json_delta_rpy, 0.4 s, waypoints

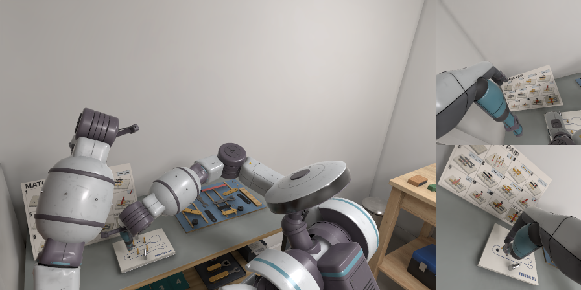R 671 305 87, 9 -4 -100, 93 -35 9, 0, tips 21 45 153, 25 66 155, 9 55 79. L 659 399 449, 24 -8 -97, -97 -4 -24, 119, tips 22 14 152, 30 -130 154, 6 -130 154. Base. Camera -164 690 884, 64 -65 -40, -70 -71 3

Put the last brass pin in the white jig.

{"right": {"position": {"x": 2.0, "y": 2.9, "z": -18.6}, "rotation": {"roll": 0.3, "pitch": -0.4, "yaw": 0.1}, "thumb": {"thumb_x": 2.1, "thumb_y": 13.2, "thumb_z": -4.1}, "index": {"index_x": 2.0, "index_y": -13.1, "index_z": -5.0}, "middle": {"middle_x": 0.0, "middle_y": 0.0, "middle_z": -0.1}}, "left": {"position": {"x": 0.2, "y": -2.0, "z": 0.5}}, "base": {"forward": -0.1, "left": -0.2, "turn_left": 0.0}}
